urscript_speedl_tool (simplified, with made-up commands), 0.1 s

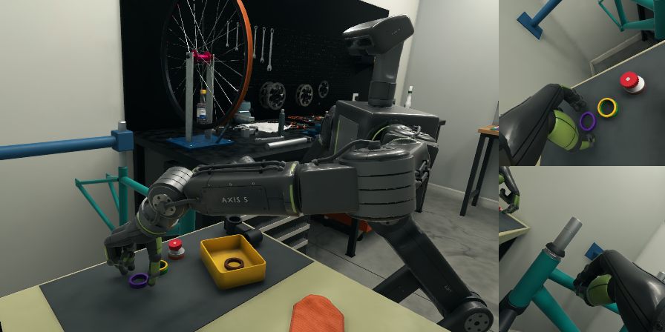R -156 396 982, -61 70 -38, -60 -72 -36, 0, tips 14 41 124, 21 51 126, 4 50 125, -12 51 122, -28 53 109. L -185 390 561, -1 100 0, 85 1 -53, 50, tips 15 -15 125, 24 -80 126, 7 -80 125, -9 -40 66, -21 -39 59. Base. Camera 414, 2 28 96, 100 -6 0

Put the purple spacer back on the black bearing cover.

right: speedl(in_tool([0.000, 0.000, 0.000, 0.00, 0.00, 0.00]), a=5)
right: rq_move(255)
right: set_thumb([0.000, 0.000, 0.000])
right: set_index([0.000, 0.000, 0.000])
right: set_middle([0.000, 0.000, 0.000])
right: set_ring([0.000, 0.000, 0.000])
right: set_little([0.000, 0.000, 0.000])
left: speedl(in_tool([0.002, -0.001, 0.031, 0.00, 0.00, 0.00]), a=5)
left: rq_move(165)
left: set_thumb([0.006, -0.040, -0.011])
left: set_index([-0.001, 0.025, -0.006])
left: set_middle([-0.005, 0.029, -0.002])
left: set_ring([0.000, 0.000, 0.000])
left: set_little([0.000, 0.000, 0.000])
set_base([0.000, 0.000, 0.00])
